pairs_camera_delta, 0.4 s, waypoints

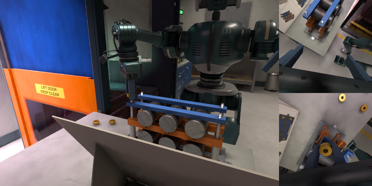R -33 5 622, 4 94 33, -28 -30 91, 31. L 424 -67 528, -52 77 36, 18 -31 93, 110. Base. Camera 417, -2 -95 -31

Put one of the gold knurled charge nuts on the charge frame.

R: position x=-1 y=+5 z=+1 grip=-31 | L: position x=+0 y=+0 z=+0 | base forward=+0 left=+0 turn_left=+0.0
